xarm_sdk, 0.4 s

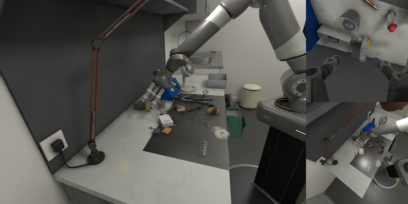R 511 -501 943, 36 -51 -78, 64 74 -19, 82, tips 0 -54 176, 30 125 157, 0 51 178, -30 125 157. Camera 827 312 1285, -33 -85 -42, -92 39 -8
arm.set_servo_cartesian([511.1, -500.8, 943.4, -166.5, 36.7, 147.4])
arm.set_gripper_position(458)
arm.move_thumb(0.0, -54.2, 175.9)
arm.move_index(30.3, 124.9, 156.8)
arm.move_middle(0.0, 51.1, 177.9)
arm.move_ring(-30.3, 124.9, 156.8)

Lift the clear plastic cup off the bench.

arm.set_servo_cartesian([505.2, -508.9, 940.3, -171.8, 34.1, 153.7])
arm.set_gripper_position(457)
arm.move_thumb(0.0, -54.3, 175.9)
arm.move_index(30.3, 125.1, 156.7)
arm.move_middle(0.0, 51.1, 178.0)
arm.move_ring(-30.3, 125.1, 156.7)
